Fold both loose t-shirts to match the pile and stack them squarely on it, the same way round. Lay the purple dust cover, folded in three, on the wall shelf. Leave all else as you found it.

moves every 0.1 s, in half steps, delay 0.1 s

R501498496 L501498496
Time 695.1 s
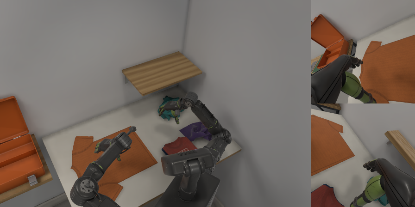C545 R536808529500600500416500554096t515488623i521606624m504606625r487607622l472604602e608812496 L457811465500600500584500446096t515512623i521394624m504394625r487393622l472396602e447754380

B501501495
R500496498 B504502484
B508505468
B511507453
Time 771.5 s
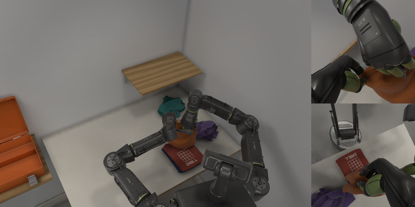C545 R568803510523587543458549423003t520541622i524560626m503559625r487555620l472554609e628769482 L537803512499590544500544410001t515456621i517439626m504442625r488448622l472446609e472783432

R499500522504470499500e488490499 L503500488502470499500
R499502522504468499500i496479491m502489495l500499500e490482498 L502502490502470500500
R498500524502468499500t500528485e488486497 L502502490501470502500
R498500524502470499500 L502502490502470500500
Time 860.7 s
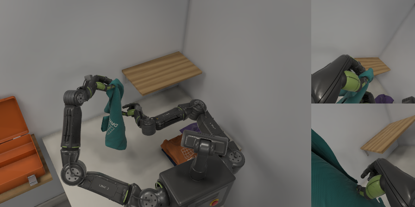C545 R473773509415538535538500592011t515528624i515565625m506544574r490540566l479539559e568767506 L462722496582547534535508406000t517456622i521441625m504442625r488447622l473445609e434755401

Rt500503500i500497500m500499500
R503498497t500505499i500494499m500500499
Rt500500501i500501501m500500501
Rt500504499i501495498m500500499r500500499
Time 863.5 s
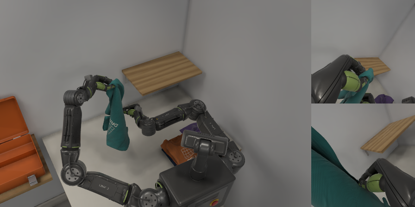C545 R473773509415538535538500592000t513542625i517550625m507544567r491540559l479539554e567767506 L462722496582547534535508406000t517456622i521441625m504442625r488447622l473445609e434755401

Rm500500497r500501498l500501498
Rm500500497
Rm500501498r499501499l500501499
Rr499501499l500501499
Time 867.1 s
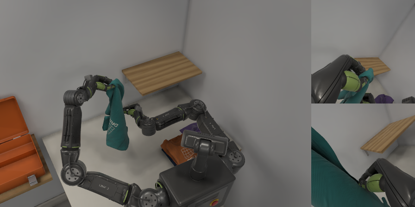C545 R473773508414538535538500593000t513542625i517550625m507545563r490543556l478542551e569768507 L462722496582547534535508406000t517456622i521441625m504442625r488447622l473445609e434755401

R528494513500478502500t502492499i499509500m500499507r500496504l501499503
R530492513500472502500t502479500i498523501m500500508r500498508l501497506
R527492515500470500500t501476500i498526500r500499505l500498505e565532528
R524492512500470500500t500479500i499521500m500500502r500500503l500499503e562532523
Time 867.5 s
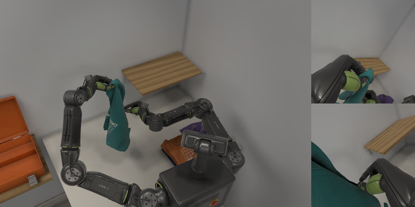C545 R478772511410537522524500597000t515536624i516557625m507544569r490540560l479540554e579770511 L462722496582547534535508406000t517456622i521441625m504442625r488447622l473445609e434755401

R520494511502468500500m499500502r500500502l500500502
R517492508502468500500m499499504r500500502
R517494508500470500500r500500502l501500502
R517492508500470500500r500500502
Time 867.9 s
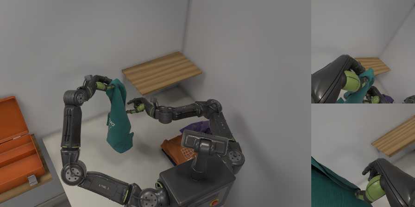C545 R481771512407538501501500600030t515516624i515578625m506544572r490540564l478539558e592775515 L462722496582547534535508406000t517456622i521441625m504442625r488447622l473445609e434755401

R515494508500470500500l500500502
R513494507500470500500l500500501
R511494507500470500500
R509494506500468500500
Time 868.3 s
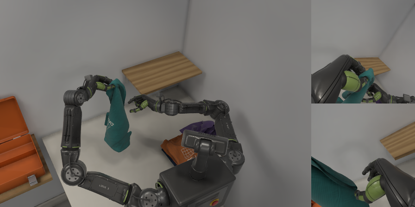C545 R484770513410538480478500598031t515515624i515578625m506543575r490540566l479539560e602778516 L462722496582547534535508406000t517456622i521441625m504442625r488447622l473445609e434755401

R509494506500468500500
R507494504500472500500
R505496503500476500500
R504496501500482500500e504490499
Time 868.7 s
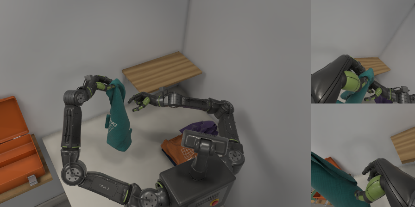C545 R485769514418538458454500589031t515515624i515579625m506543575r490540566l479539560e608777516 L462722496582547534535508406000t517456622i521441625m504442625r488447622l473445609e434755401

hold
R502496499
hold
hold
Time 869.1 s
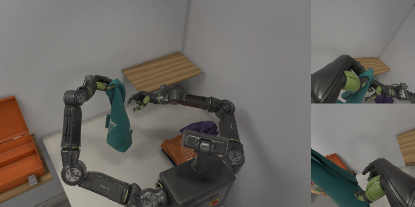C545 R486768514420538453449500586031t515515624i515579625m506543575r490540566l479539560e609776516 L462722496582547534535508406000t517456622i521441625m504442625r488447622l473445609e434755401

hold
hold
hold
hold
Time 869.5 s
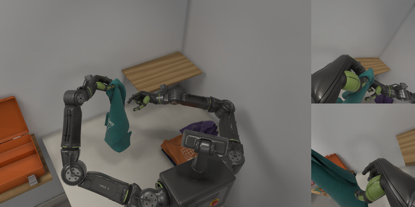C545 R486768514420538453449500586031t515515624i515579625m506543575r490540566l479539560e609776516 L462722496582547534535508406000t517456622i521441625m504442625r488447622l473445609e434755401

hold
hold
hold
hold
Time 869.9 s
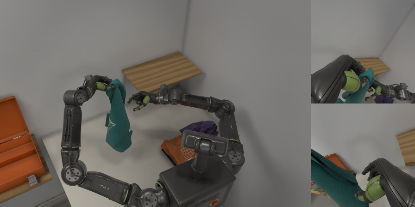C545 R486769514420538453449500586031t515515624i515579625m506543575r490540566l479539560e609776516 L462722496582547534535508406000t517456622i521441625m504442625r488447622l473445609e434755401

hold
hold
hold
hold
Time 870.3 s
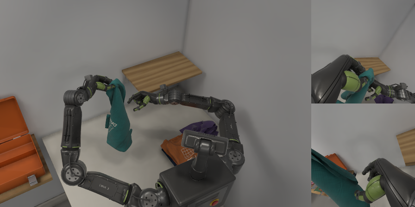C545 R485769514420538453449500586031t515515624i515579625m506543575r490540566l479539560e609776516 L462722496582547534535508406000t517456622i521441625m504442625r488447622l473445609e434755401

hold
hold
hold
hold
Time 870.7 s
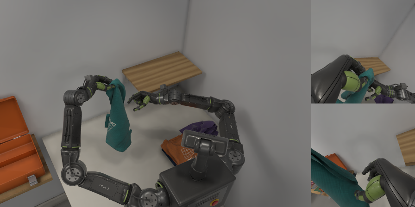C545 R485769514420538453449500586031t515515624i515579625m506543575r490540566l479539560e609776516 L462722496582547534535508406000t517456622i521441625m504442625r488447622l473445609e434755401

hold
hold
hold
hold
R496500501500494502500t500494500i500506500
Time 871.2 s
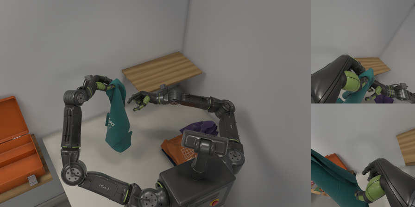C545 R485769514420538453449500586031t515515624i515579625m506543575r490540566l479539560e609776516 L462722496582547534535508406000t517456622i521441625m504442625r488447622l473445609e434755401

R487500505500488502500
R477502509498484501500 L502498499
R471502510498480501500
R470504507500476502500
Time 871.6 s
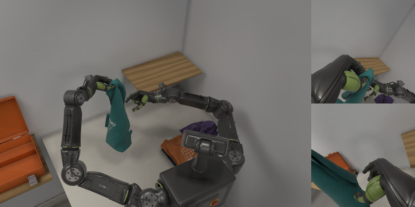C545 R483769515424537447443500582039t515510624i515584625m506544575r490540566l479539560e605778516 L462722496582547534535508406000t517456622i521441625m504442625r488447622l473445609e434755401

R470506503500476502500
R473504500500476502500
R474504496500478502500
R477506493500480502500
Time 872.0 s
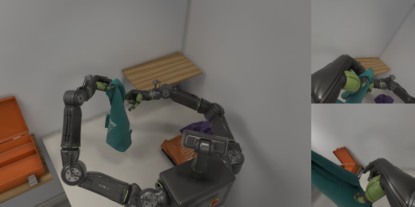C545 R476770516434535433429500570040t514509624i515584625m506544575r490540566l479539560e594783516 L462722496582547534535508406000t517456622i521441625m504442625r488447622l473445609e434755401

R480506487500482502500
R483506484
R484506480
R487508478500500500500
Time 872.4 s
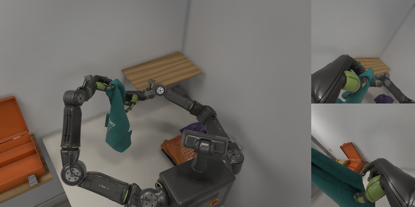C545 R470772513443534425421500561040t514509624i515584625m506544575r490540566l479539560e585787514 L462722496582547534535508406000t517456622i521441625m504442625r488447622l473445609e434755401

R489508477
R492506480
R496504483
hold
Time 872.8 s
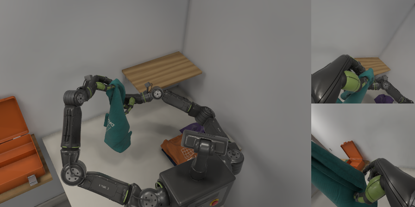C545 R468774509443534425420500561040t515509624i515584625m506544575r490540566l479539560e584788513 L462722496582547534535508406000t517456622i521441625m504442625r488447622l473445609e434755401

hold
hold
hold
hold
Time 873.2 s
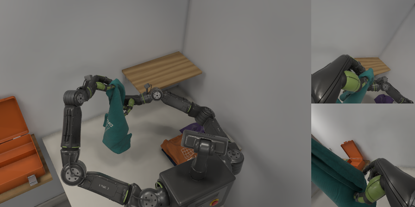C545 R467775508443534425421500561040t515509624i515584625m506544575r490540566l479539560e583788513 L462722496582547534535508406000t517456622i521441625m504442625r488447622l473445609e434755401

hold
hold
hold
hold
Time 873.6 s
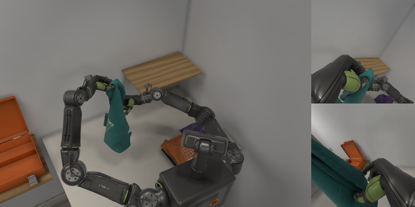C545 R467775508443534425421500561040t515509624i515584625m506544575r490540566l479539560e583788513 L462722496582547534535508406000t517456622i521441625m504442625r488447622l473445609e434755401

hold
hold
hold
hold
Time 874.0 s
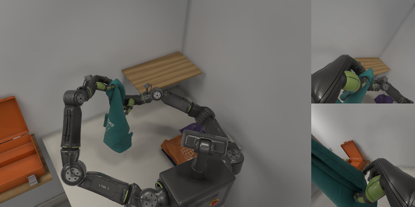C545 R467775508443534425421500561040t515509624i515584625m506544575r490540566l479539560e583788513 L462722496582547534535508406000t517456622i521441625m504442625r488447622l473445609e434755401

hold
hold
hold
hold
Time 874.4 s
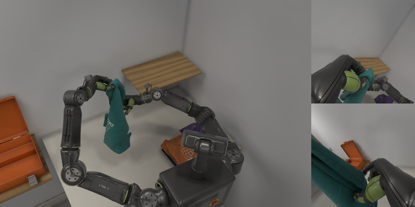C545 R467775508443534425421500561040t515509624i515584625m506544575r490540566l479539560e583788513 L462722496582547534535508406000t517456622i521441625m504442625r488447622l473445609e434755401

hold
hold
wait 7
R500498498t500494500i500506500
R498496500
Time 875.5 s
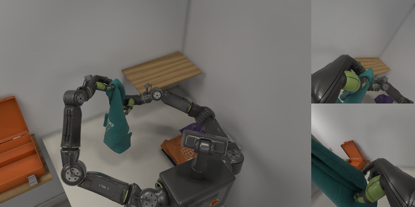C545 R467775508443534425421500561041t515508624i515585625m506544575r490540566l479539560e583788513 L462722496582547534535508406000t517456622i521441625m504442625r488447622l473445609e434755401

R498496500500498502500
R498496500
R498498500500498500500
R498496500502498500500
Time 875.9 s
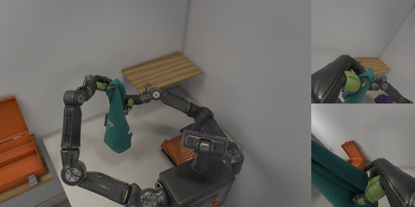C545 R466774508443533425420500560048t515504624i515590625m506544575r490540566l479539560e582788513 L462722496582547534535508406000t517456622i521441625m504442625r488447622l473445609e434755401

R499496498502494500500
R499498496500488500500
R497498495500482500500
R496498493500476500500
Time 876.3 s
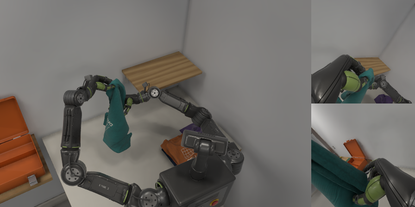C545 R465774507450534420415499553049t515503624i515590625m506544575r490540566l479539560e577788511 L462722496582547534535508406000t517456622i521441625m504442625r488447622l473445609e434755401

R496498491500478500500
R498498491500484500500i500499500
R503496495500492500500t501506500i501494500m500500499r500500499
R507496496t500504500i500495500r499500500
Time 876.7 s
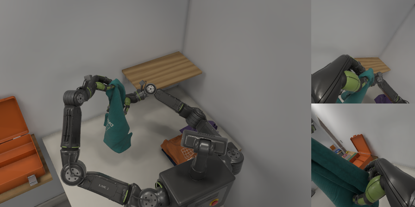C545 R464774506460534415409500542048t514503624i515590625m506544575r490540566l479539560e571788509 L462722496582547534535508406000t517456622i521441625m504442625r488447622l473445609e434755401

R509496496t500501500i500499500r500500501
R509498498t500508500i500492500r500500499l500500499
R509498498t501516499i501484499m501500497r500500497l501500497
R509498496t501521498i501479498
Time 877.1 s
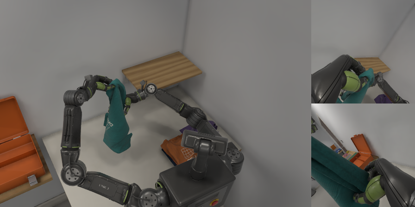C545 R465774506461534415409500542038t515510625i515582625m506544574r490540566l479539559e571788509 L462722496582547534535508406000t517456622i521441625m504442625r488447622l473445609e434755401

R509498496t501520497i501480497m500500497r500500497
R509498496i501488498m500500498l500500498
R509498496t500503500i500498500m500500499l500500499
R509498496t500493502i499509502m500500502r500500502l500500502
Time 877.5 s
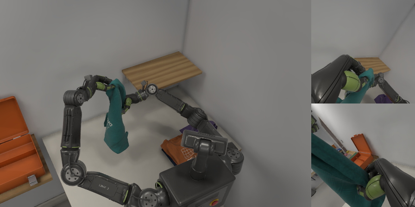C545 R467774505461534415409500542006t516531622i517561623m506544570r490540562l479539556e573789510 L462722496582547534535508406000t517456622i521441625m504442625r488447622l473445609e434755401

R509498496t499487502i498514502m500499503r500501503l500500502
Rt499491502i499509502m500499503r500501503e503494503
R507498497m500500502r500500502l500500502 Le501496496
R509496498m500501502
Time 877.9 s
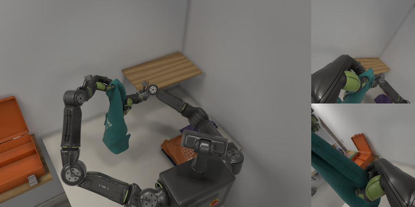C545 R468774504461534415409500542023t515520625i515573626m506543573r490541565l479539558e575788511 L462722496582547534535508406000t517456622i521441625m504442625r488447622l473445609e434755401

hold
R505498497
hold
hold
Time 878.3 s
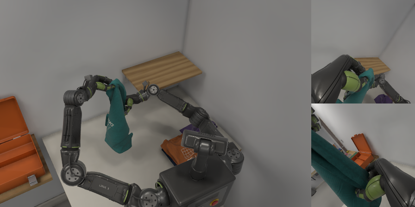C545 R468774504461534415409500542023t515520625i515573626m506544574r490540566l479539559e576788511 L462722496582547534535508406000t517456622i521441625m504442625r488447622l473445609e434754400

hold
hold
hold
hold
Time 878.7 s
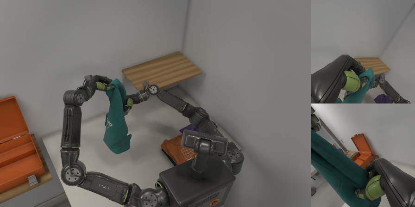C545 R468774504461534415409500542023t515520625i515573626m506544574r490540566l479539559e576788511 L462722496582547534535508406000t517456622i521441625m504442625r488447622l473445609e434754400

hold
hold
hold
hold
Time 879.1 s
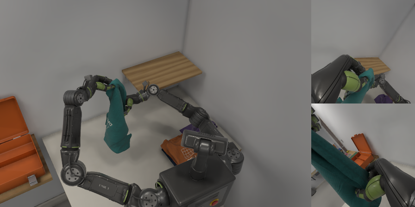C545 R468774504461534415409500542023t515520625i515573626m506544574r490540566l479539559e576788511 L462722496582547534535508406000t517456622i521441625m504442625r488447622l473445609e434754400

hold
hold
hold
hold
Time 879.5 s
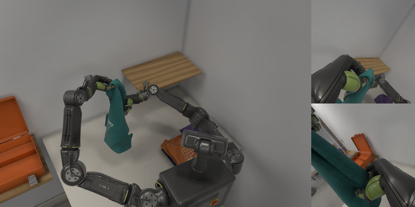C545 R468774504461534415409500542023t515520625i515573626m506544574r490540566l479539559e576788511 L462722496582547534535508406000t517456622i521441625m504442625r488447622l473445609e434754400

hold
hold
hold
hold
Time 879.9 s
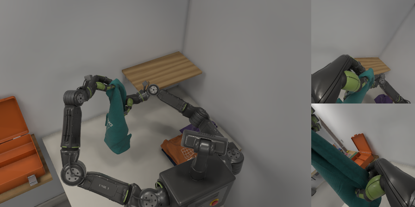C545 R468774504461534415409500542023t515520625i515573626m506544574r490540566l479539559e576788511 L462722496582547534535508406000t517456622i521441625m504442625r488447622l473445609e434754400

hold
hold
hold
hold
